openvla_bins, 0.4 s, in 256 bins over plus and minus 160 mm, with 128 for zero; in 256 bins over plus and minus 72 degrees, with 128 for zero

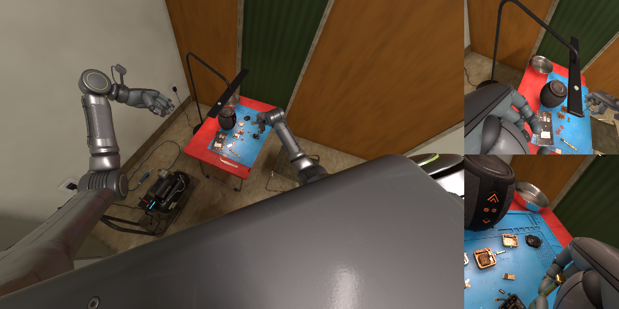R 169 -156 967, 1 52 85, -12 -85 52, 0, tips 21 43 127, 22 65 130, 8 54 74, -12 52 66, -26 50 60. L -252 -174 649, 74 57 35, -7 59 -81, 10, tips 21 -36 128, 21 -76 130, 7 -52 88, -12 -48 79, -25 -47 71. Camera 804, 0 -52 -85

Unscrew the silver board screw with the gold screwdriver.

127 129 128 128 107 94 0 128 128 128 128 128 128 128 128 128 128 128 128 128 128 128 128 128 128 128 128 128 23 128 128 128 128 128 128 128 128 128 128 128 128 128 128 128
